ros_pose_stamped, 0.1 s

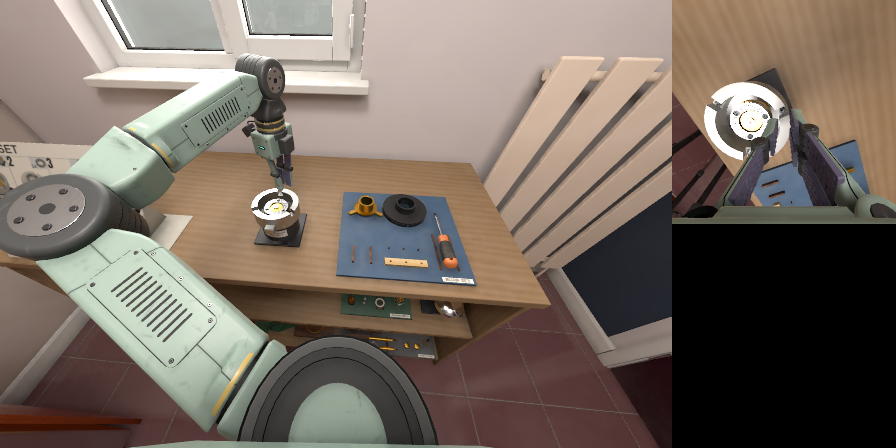R 728 155 144, 1 1 -100, 89 -46 0, 14. Base. Camera 235 1 520, 67 1 -74, 1 -100 0
pose: {position: {x: 0.7285, y: 0.1547, z: 0.1443}, orientation: {x: -0.854, y: -0.521, z: -0.007, w: 0.004}}
gripper: {position: 0.0143}
base: {forward: 0.0000, left: 0.0000, turn_left: 0.000}

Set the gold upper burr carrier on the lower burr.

pose: {position: {x: 0.7314, y: 0.1233, z: 0.1539}, orientation: {x: -0.880, y: -0.473, z: -0.043, w: 0.024}}
gripper: {position: 0.0363}
base: {forward: -0.0001, left: 0.0000, turn_left: 0.000}
